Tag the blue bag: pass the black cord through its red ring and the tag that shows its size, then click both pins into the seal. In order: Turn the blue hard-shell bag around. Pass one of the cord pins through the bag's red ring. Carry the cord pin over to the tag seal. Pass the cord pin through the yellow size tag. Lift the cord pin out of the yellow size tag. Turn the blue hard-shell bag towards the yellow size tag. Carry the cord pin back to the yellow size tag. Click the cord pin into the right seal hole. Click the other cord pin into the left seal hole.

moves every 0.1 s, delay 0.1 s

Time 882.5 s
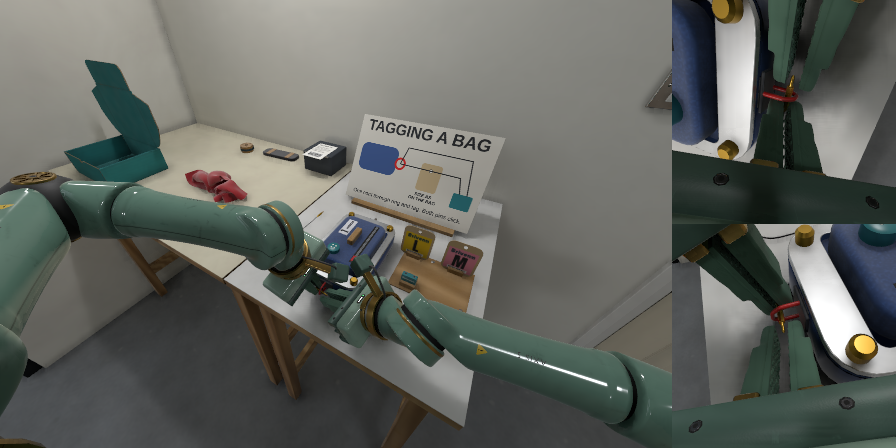C539 R502609325441557558562486577004e598575261 L495607328522593530445537425004e411550317 E523539

hold
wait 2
L500499500501500500510
L500499500501500500506
hold
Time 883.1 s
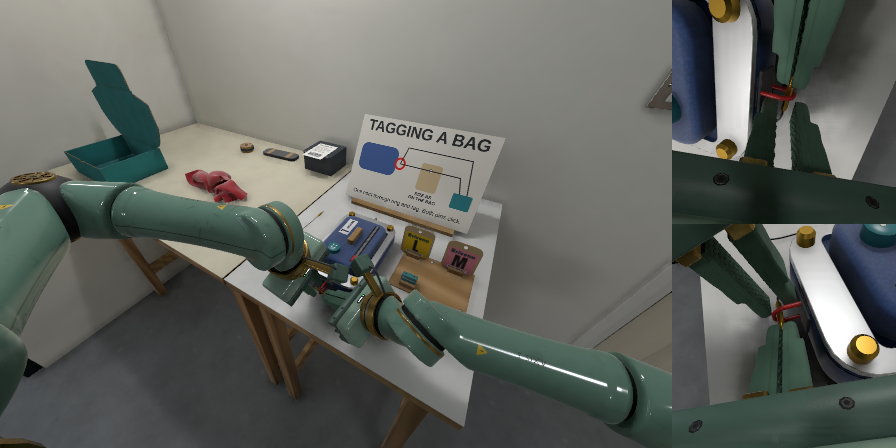C539 R502609325441556558562486577001e598575261 L495607328522593530444537426014e411550317 E523539

L500499500
R503500496 L498497499501503499500
R510500490 L494493499503510497500
R516499485499499499500 L492488498505517496500
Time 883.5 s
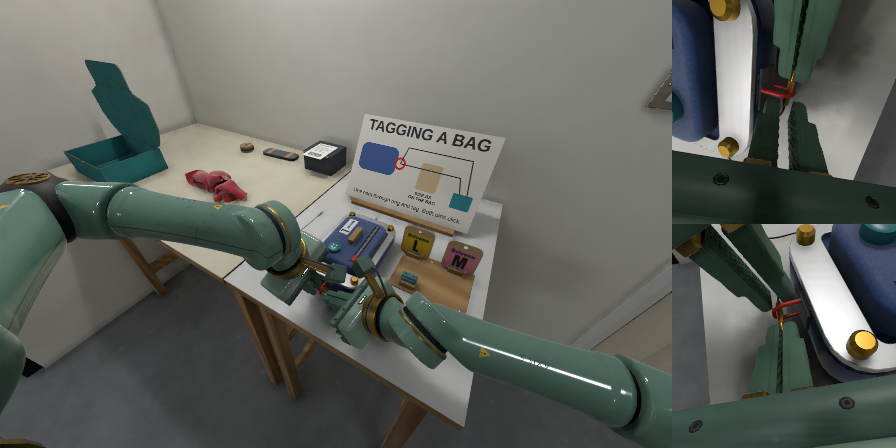C539 R503609324441556558562486577002e598575260 L495606328525592531442539429010e410549317 E523539

R518498483 L493483497508524494500
R519497482498494496500 L505481497512528493500
R519496480494484490500 L526481495514528493500
R523493483492478488500e518442508 L542481494516528493500
